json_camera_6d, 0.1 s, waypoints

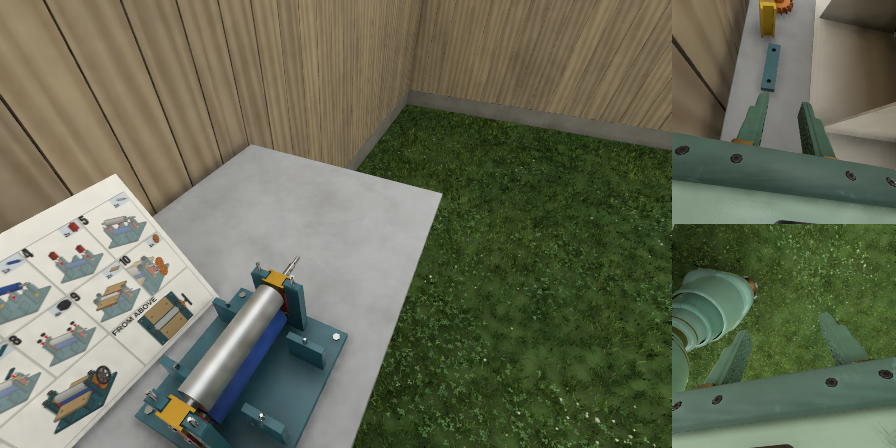R 396 50 329, -1 73 69, 88 -33 35, 76. L -623 226 471, 37 -3 93, 86 39 -33, 34. Base. Head -6 43. Camera 565, 0 -73 -68
{"right": {"position": [0.396, 0.050, 0.329], "rotation": [-0.481, -0.606, 0.634, 0.877, -0.325, 0.355], "gripper": 0.076}, "left": {"position": [-0.623, 0.226, 0.471], "rotation": [0.348, -0.922, -0.170, 0.862, 0.386, -0.328], "gripper": 0.034}, "base": [0.000, 0.000, 0.000], "head": [-0.097, 0.752]}

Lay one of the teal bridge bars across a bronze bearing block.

{"right": {"position": [0.397, 0.050, 0.329], "rotation": [-0.481, -0.605, 0.634, 0.877, -0.325, 0.355], "gripper": 0.076}, "left": {"position": [-0.621, 0.240, 0.484], "rotation": [0.289, -0.945, -0.151, 0.882, 0.324, -0.343], "gripper": 0.034}, "base": [0.000, 0.000, -0.001], "head": [-0.097, 0.752]}
